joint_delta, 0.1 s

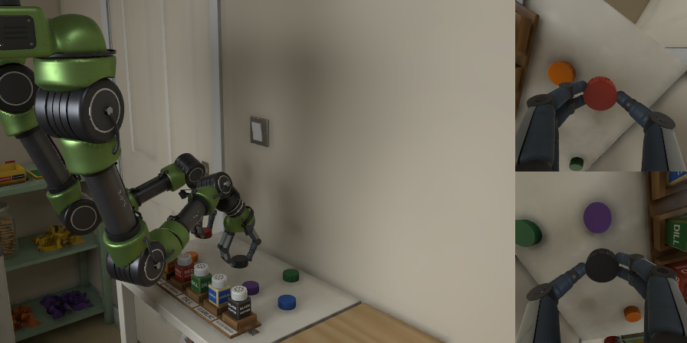R joints -25 14 95 -23 -75 -144, 573 -37 925, 1 1 -100, -98 20 -1, 39, tips 0 -28 145, 12 28 146, -12 28 146. L joints -5 15 94 -20 -73 -150, 614 207 926, 0 0 -100, 91 42 0, 38, tips 0 28 145, 12 -28 147, -12 -27 147. Torso joints 689. Base. Camera -295 -1220 1596, 60 75 -27, 78 -62 -1

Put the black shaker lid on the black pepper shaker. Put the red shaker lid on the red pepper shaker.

R540439633521435451486t500511497i500490498m500490498 L433452616477415521486t500487497i500511498m500511498 B500500500
